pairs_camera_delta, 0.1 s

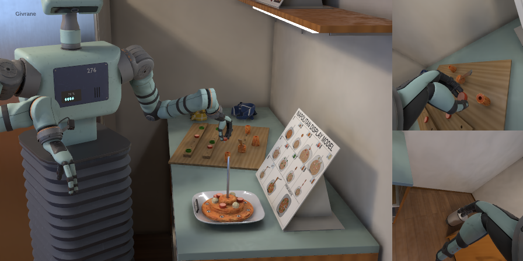R -339 137 1271, -1 95 32, 59 26 -76, 81, tips 13 -10 103, 18 89 104, 3 90 105. L 114 27 1938, 0 95 33, -68 24 -70, 17, tips 13 -24 104, 18 -54 105, 4 -54 105. Base. Camera 752, 0 -95 -32

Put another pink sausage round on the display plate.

R: position x=+0 y=+0 z=+0 thumb thumb_x=+0 thumb_y=+0 thumb_z=+0 index index_x=+0 index_y=+0 index_z=+0 | L: position x=+6 y=+11 z=-35 rotation rx=-0.7 ry=+9.0 rz=+3.1 grip=-14 thumb thumb_x=+0 thumb_y=-5 thumb_z=-2 index index_x=+0 index_y=+3 index_z=-1 middle middle_x=+0 middle_y=+2 middle_z=-1 | base forward=+0 left=+0 turn_left=+0.0
